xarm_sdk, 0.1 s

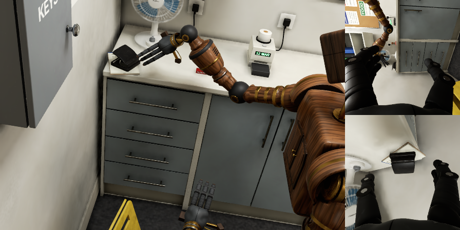R 744 -567 1027, 65 -33 -68, 43 90 -2, 126, tips 0 -76 145, 23 74 147, 0 74 146, -23 103 129. L 450 119 864, -18 -98 -7, 6 6 -100, 101, tips 0 60 144, 23 -58 146, 0 -58 146, -23 -58 146. Camera 584 1136 1949, 1 -81 -59, -99 -10 12
right.set_servo_cartesian([744.0, -567.1, 1026.7, -178.6, 46.9, 155.3])
right.set_gripper_position(850)
right.move_thumb(0.0, -76.1, 145.0)
right.move_index(23.0, 73.9, 146.6)
right.move_middle(0.0, 74.1, 146.5)
right.move_ring(-23.0, 102.7, 128.9)
left.set_servo_cartesian([450.3, 118.7, 864.1, -93.8, 2.6, 169.4])
left.set_gripper_position(681)
left.move_thumb(0.0, 60.4, 144.4)
left.move_index(23.0, -58.0, 146.3)
left.move_middle(0.0, -58.3, 146.2)
left.move_ring(-23.0, -58.3, 146.4)

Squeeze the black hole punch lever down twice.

finish()
